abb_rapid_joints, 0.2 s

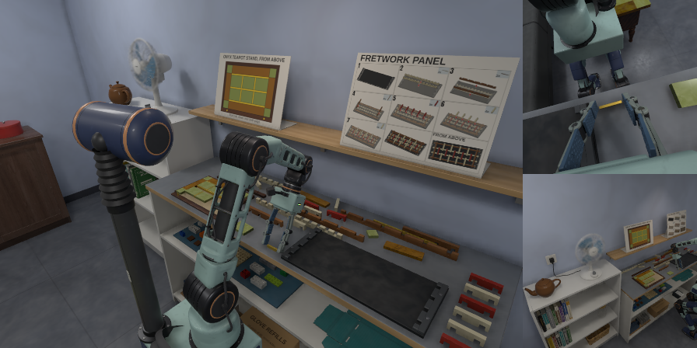R joints 5 18 17 104 1 88 12, 343 71 19, -50 -1 -87, -1 100 0, 56. Torso joints 118. Base. Camera -286 -521 694, 63 64 -43, 70 -72 -4
MoveAbsJ [4.6,18.4,16.7,103.8,0.6,88.0,11.7], vmax, fine, tool0;
g_MoveTo 56.1;
Set_torso [118.1];
Set_base [0.0,0.0,0.0];

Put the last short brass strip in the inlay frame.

MoveAbsJ [4.6,18.4,16.6,104.1,0.6,87.5,11.7], vmax, fine, tool0;
